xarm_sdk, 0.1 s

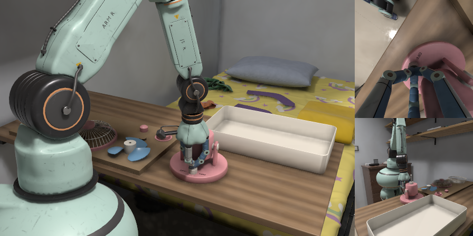R 280 -268 54, 8 -3 -100, 96 -25 8, 0, tips 0 -4 144, 5 4 145, -5 4 145. Base. Camera -674 -297 628, 91 7 -41, 8 -100 0
arm.set_servo_cartesian([280.4, -267.8, 53.8, 175.2, 0.3, 75.3])
arm.set_gripper_position(0)
arm.move_thumb(0.0, -4.2, 144.3)
arm.move_index(4.6, 3.8, 144.8)
arm.move_middle(-5.0, 3.6, 144.8)
base.move(0.0, 0.0, 0.0)

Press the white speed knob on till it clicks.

arm.set_servo_cartesian([283.4, -268.7, 38.1, 175.5, 0.2, 75.3])
arm.set_gripper_position(352)
arm.move_thumb(0.0, 30.3, 114.7)
arm.move_index(-36.2, -20.4, 95.2)
arm.move_middle(35.4, -20.5, 95.5)
base.move(-0.1, -0.1, 0.0)
